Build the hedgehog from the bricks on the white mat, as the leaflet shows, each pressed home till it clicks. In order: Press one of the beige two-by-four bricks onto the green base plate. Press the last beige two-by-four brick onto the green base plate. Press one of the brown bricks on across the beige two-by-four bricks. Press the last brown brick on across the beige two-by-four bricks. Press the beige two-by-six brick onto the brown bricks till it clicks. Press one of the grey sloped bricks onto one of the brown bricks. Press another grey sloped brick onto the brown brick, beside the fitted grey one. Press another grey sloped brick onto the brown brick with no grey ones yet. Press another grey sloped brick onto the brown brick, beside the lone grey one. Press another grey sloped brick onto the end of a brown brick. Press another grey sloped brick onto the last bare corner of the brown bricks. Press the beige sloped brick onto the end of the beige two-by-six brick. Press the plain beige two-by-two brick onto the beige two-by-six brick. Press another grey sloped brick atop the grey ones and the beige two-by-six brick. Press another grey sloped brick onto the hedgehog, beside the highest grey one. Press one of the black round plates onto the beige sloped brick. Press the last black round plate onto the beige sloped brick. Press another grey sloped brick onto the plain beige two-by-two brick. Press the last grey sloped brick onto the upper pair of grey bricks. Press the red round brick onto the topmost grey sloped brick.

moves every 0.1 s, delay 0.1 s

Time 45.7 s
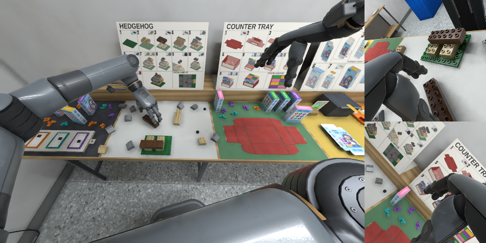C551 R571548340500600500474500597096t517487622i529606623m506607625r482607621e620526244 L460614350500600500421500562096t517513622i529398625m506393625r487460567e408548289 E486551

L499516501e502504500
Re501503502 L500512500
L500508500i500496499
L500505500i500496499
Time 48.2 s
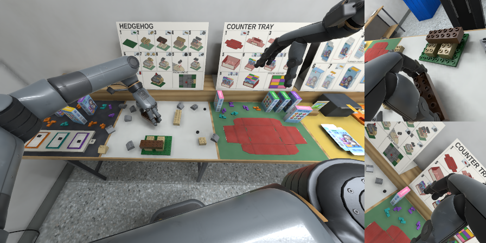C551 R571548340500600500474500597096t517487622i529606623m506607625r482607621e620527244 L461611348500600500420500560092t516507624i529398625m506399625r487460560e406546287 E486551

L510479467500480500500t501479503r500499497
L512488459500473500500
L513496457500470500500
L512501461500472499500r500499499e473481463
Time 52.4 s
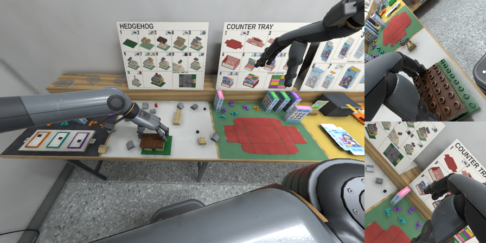C551 R571547340500600501474499597096t517487622i529606623m506607625r482607621e620527245 L470614320497600497400497503091t517508623i529399625m506400624r486457557e386537267 E486551

L499514500
hold
hold
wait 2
L499515500497500502500e504501506
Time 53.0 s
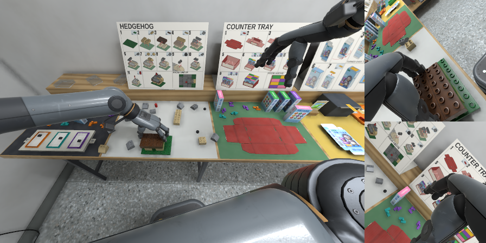C551 R571547340500600501474499597096t517487622i529606623m506607625r482607621e620527245 L470614320497600498400497503091t516508623i528400625m506400624r486457557e386537268 E486551

L499516501495500503500
L499516501
L499516500
hold
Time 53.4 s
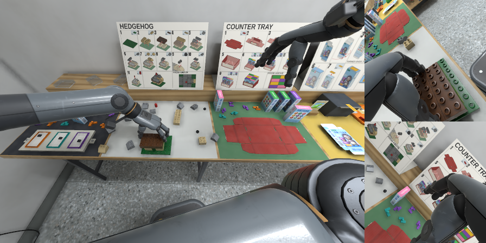C551 R571547340500600501474499597096t517487622i529606623m506607625r482607621e620527246 L470614320494600495400494503091t517508623i528400625m506401624r486457557e387536270 E486551

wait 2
L499509500t500482503i500507502m500507501
L498503500t500499500i500500501m500500501
L499502500t500501500i500499500m500499500
Lt500502500m500499500
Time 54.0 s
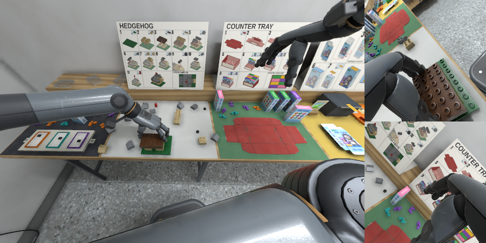C551 R571547340500600500474500597096t517487622i529606623m506607625r482607621e620527245 L470614320494600494400494503093t517509623i529398625m506400625r486457557e387536269 E486551

Lt500501500i500499500m500498500
R499500500 L498502500t500501500m500497500
L498501500t500503499i500498499m500494500r500501504
L499498500i500497499r500501505
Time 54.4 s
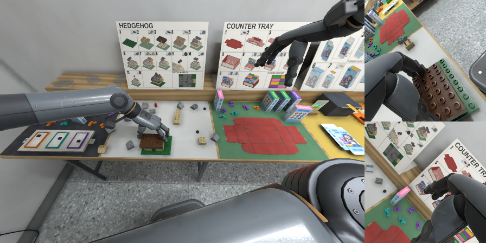C551 R571547340500600500474500597096t517487622i529606623m506607625r482607621e620527245 L470614319494600493400494503096t517512622i529396624m506397625r486457557e387536268 E486551

L499491499t500501500i500497499m500497500r500501505
L499483499r500501505
L500481500r500501504
L501484501i500501500r500501504
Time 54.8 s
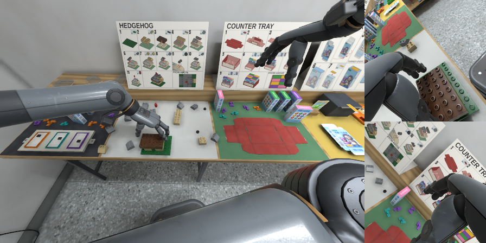C551 R571547340500600500474500597096t517487622i529606623m506607625r482607621e620527245 L469608319494600493400494503096t517513622i529393623m506393625r487459564e387534267 E486551

L501487500i500501500
L500488500e501493499
L500492500i500499500e501493499
hold
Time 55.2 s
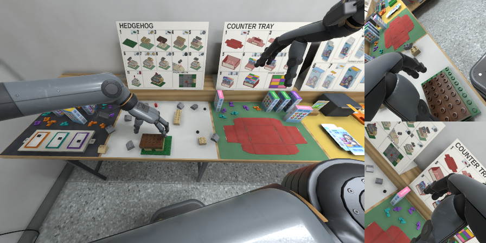C551 R571547340500600500474500597096t517487622i529606623m506607625r482607621e620527245 L469603319494600493400494503096t517513622i529394623m506393625r487460567e387531266 E486551

hold
R500500500
Lt500497501i500503501m500503500
L502501503t500492502i499508502m500508500
L505500507t500487502i499511501m500512500
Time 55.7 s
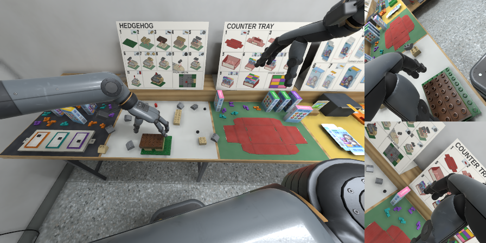C551 R571547340500600500474500597096t517487622i529606623m506607625r482607621e620527245 L470603319494600493400494503096t517512622i529395624m506394625r487460567e387531267 E486551

L509500512t500485501i499513500m500512500
L512500515501501499500t500488500i499510500m500512500
L514501517t500490500i499511500m500512500
L514501518501501499500t500489500i499511500m500512500
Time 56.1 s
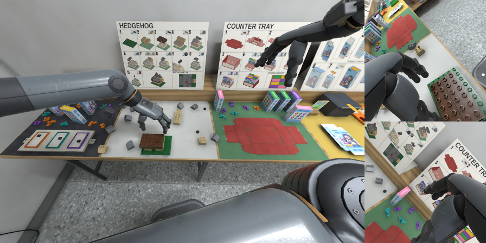C551 R571547340500600500474500597096t517487622i529606623m506607625r482607621e620527244 L474603325494600494400495504069t517495624i527410625m506410625r487460567e391533273 E486551

L514500519501502499500t500494500m500505500
L515500519502502499500m500505500
L515501519502501499500t500502500i500501500m500501500
L515501519501501499500t500496500i500502500m500504500r500500499e516503515
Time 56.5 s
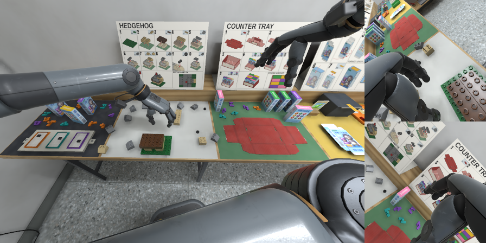C551 R571547340500600500474500597096t517487622i529606623m506607625r482607621e620527244 L480604334495600496400496506052t517488624i527420625m506419625r487460567e398536280 E486551

L515501518501501498500t500499500i500501500m500501500r500501500e516503514
L514502518502502498500t500497500i500502500m500502500
L514503519i500499500m500500499r500500501
L514503519502501499500
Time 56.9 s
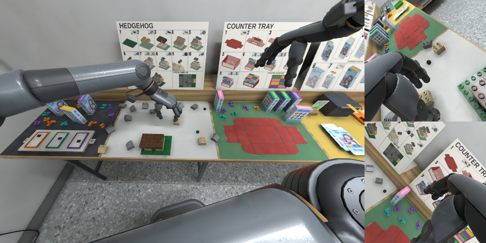C551 R571548340500600500474500597096t517487622i529606623m506607625r482607621e620527245 L486604341497600497400498508049t517487624i526421625m506420625r487460566e403537285 E486551

L515504518502501499500i500499500
L514505518501502499500m500500501
L512507515501502499500m500500501
L509510512
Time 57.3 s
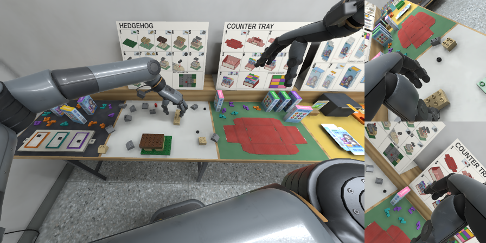C551 R571547340500600500474500597096t517487622i529606623m506607625r482607621e620527245 L493606349499600498401499511049t517486624i527420625m506421624r487460567e411541291 E486551

L505510507501500499500
L502508503
L501504501
hold
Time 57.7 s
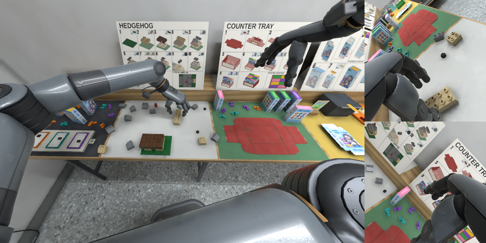C551 R571547340500600500474500597096t517487622i529606623m506607625r482607621e620527244 L495610353500600499401500512048t517486624i527420625m506421625r487460567e415545293 E486551

hold
L498509498e499499499
Re500499499 L496518497501500500500
L497518498
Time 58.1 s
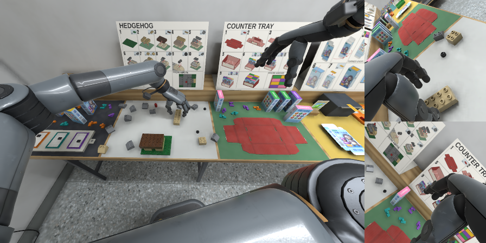C551 R571547340500600500474500597096t517487622i529606623m506607625r482607621e620527245 L495612353500600499401500511048t517486624i527420625m506421625r487460567e415545293 E486551

L499515500
L500512500
L500508500
L500504500
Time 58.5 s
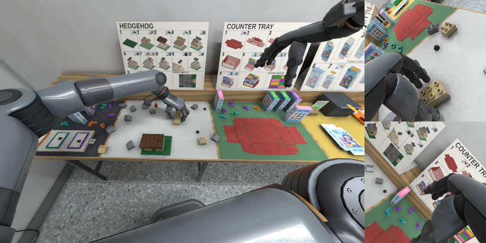C551 R571548340500600500474500597096t517487622i529606623m506607625r482607621e620527244 L495619352500600500401500511048t517486624i527420625m506421625r487460567e415548293 E486551

hold
hold
Lt500497500i500503500m500503500
Lt500495500i500505500m500506500
hold
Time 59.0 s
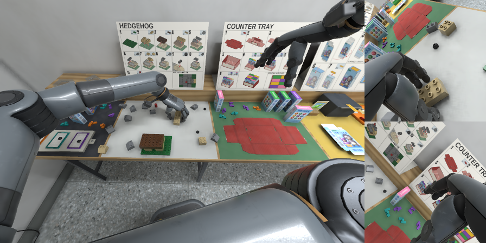C551 R571548340500600500474500597096t517487622i529606623m506607625r482607621e620527244 L495620352500600500401500511046t517485624i526422625m506422625r487460567e415548293 E486551

Lt500495500i499505500m500506500
Lt500496500i500505500m500506500
Lt500495500i499505500m500506500
Lt500495500i499505500m500506500
